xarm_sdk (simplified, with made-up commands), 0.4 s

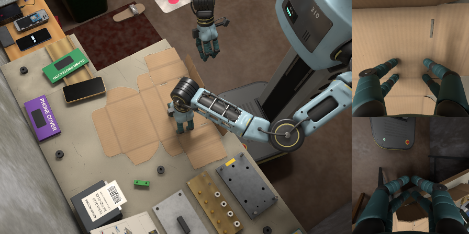R 326 -129 39, -2 43 -90, -4 90 43, 2, tips 19 -9 132, 19 9 131, -19 10 131, -19 -9 131. L 518 77 17, 0 0 -100, 0 100 0, 50, tips 19 33 131, 19 -33 131, -19 -33 131, -19 34 131. Base. Camera 745 471 1114, -18 -35 -92, -93 35 5
right.set_servo_cartesian([325.7, -129.5, 39.2, 154.3, 0.0, -177.3])
right.set_gripper_position(15)
right.move_thumb(18.6, -9.2, 131.5)
right.move_index(18.6, 9.1, 130.7)
right.move_middle(-18.6, 9.6, 131.2)
right.move_ring(-18.6, -9.3, 131.1)
left.set_servo_cartesian([518.3, 77.5, 17.5, -180.0, 0.3, -179.9])
left.set_gripper_position(377)
left.move_thumb(19.1, 33.1, 131.4)
left.move_index(18.6, -32.7, 131.2)
left.move_middle(-18.6, -32.7, 131.3)
left.move_ring(-18.6, 34.0, 131.3)
base.move(0.0, 0.0, 0.0)

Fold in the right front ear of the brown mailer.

right.set_servo_cartesian([338.3, -128.9, 37.8, 154.3, 0.2, -177.6])
right.set_gripper_position(16)
right.move_index(18.6, 9.4, 130.8)
right.move_middle(-18.6, 9.6, 130.6)
right.move_ring(-18.6, -9.7, 130.6)
left.set_servo_cartesian([515.5, 78.7, 4.6, -180.2, 0.2, -179.9])
left.set_gripper_position(393)
left.move_thumb(20.3, 32.8, 131.7)
left.move_index(18.6, -35.0, 132.7)
left.move_middle(-18.6, -34.8, 131.8)
left.move_ring(-18.6, 37.1, 131.5)
base.move(-0.1, 0.2, 0.0)
